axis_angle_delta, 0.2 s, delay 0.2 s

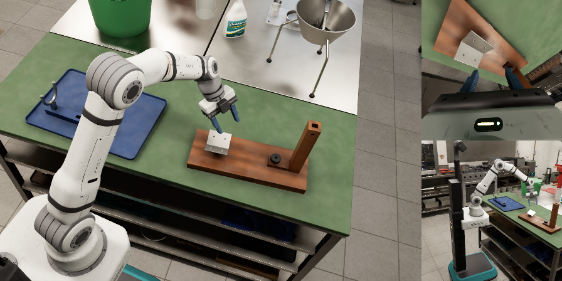R 585 -242 171, 0 -47 -88, 82 -50 26, 61. Base. Camera -197 -409 1124, 58 16 -80, 38 -92 10

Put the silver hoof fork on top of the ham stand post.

position: -2.1 11.1 0.6; rotation: 0.02 -0.51 -0.86 25.5; gripper: 6.9
base: 0.0 0.0 0.0
